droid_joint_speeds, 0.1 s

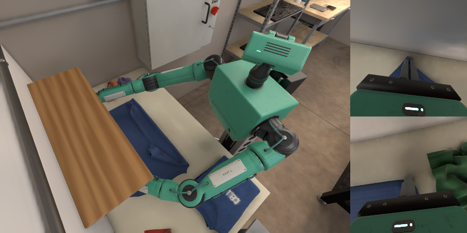R joints 62 27 -46 31 62 -57 -23, 854 -436 797, 44 12 -89, 27 -96 0, 0. L joints 71 5 -89 47 47 -62 69, 829 62 797, 49 13 -86, 26 -96 1, 3. Torso joints 642. Base. Camera 598 348 1776, -27 -52 -81, -92 39 5

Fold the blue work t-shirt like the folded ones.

[-0.02, 0.01, 0.00, 0.04, -0.01, 0.02, 0.03, 1.00, 0.00, 0.00, 0.00, -0.01, 0.00, 0.00, 0.00, 1.00, 0.000, 0.000, 0.000, 0.00]
